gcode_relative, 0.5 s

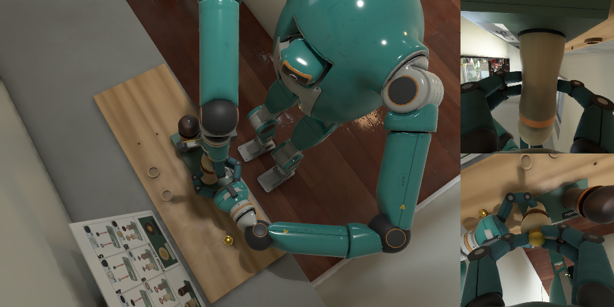R 465 99 185, 0 -1 -100, -28 -96 1, 15, tips 0 -19 129, 12 13 130, -12 12 131. L 465 90 99, -1 -97 -26, 100 -1 0, 43, tips 0 33 131, 12 -27 130, -12 -28 131. Base. Camera 647 326 1010, -25 -24 -94, -84 54 9

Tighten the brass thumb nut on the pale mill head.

T1 G91 G1 X0.2 Y-0.7 Z0.1 A0.1 B0.0 C13.8 S20.2
T1 M100 (thumb) 0.0 -13.3 4.9
T1 M100 (index) 0.0 10.7 3.9
T1 M100 (middle) 0.0 10.5 3.8
T2 G91 G1 X0.0 Y0.0 Z0.0 A0.0 B0.0 C0.0 S27.9
T2 M100 (thumb) 0.0 -3.7 -2.4
T2 M100 (index) 0.0 2.2 0.0
T2 M100 (middle) 0.0 2.3 -1.2
